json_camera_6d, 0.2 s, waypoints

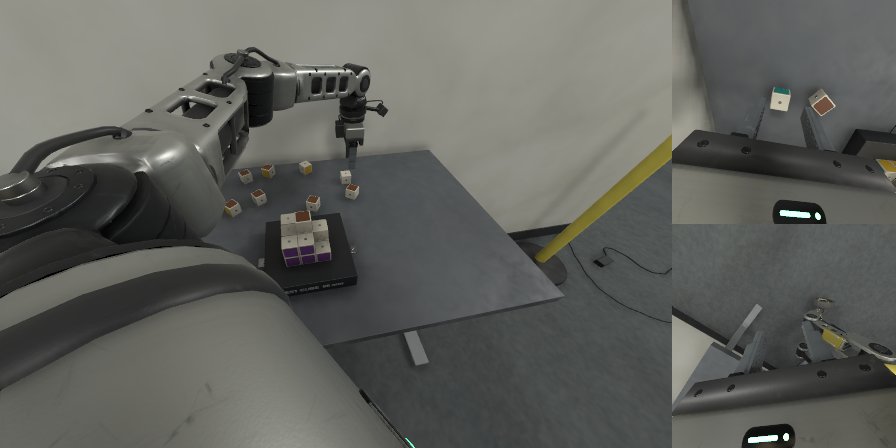R 441 236 102, 0 68 73, -43 66 -61, 51. L 44 -196 679, 1 67 74, 9 74 -67, 50. Base. Head 46 47. Camera 1247, 0 -68 -73
{"right": {"position": [0.441, 0.236, 0.102], "rotation": [0.902, 0.313, -0.298, -0.432, 0.660, -0.614], "gripper": 0.051}, "left": {"position": [0.044, -0.196, 0.679], "rotation": [0.996, -0.073, 0.059, 0.094, 0.738, -0.669], "gripper": 0.050}, "base": [0.000, 0.000, 0.000], "head": [0.798, 0.821]}

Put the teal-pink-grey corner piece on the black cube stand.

{"right": {"position": [0.441, 0.236, 0.102], "rotation": [0.902, 0.314, -0.297, -0.432, 0.660, -0.615], "gripper": 0.051}, "left": {"position": [0.047, -0.187, 0.697], "rotation": [0.992, -0.101, 0.081, 0.129, 0.740, -0.661], "gripper": 0.050}, "base": [0.000, 0.000, 0.000], "head": [0.797, 0.821]}
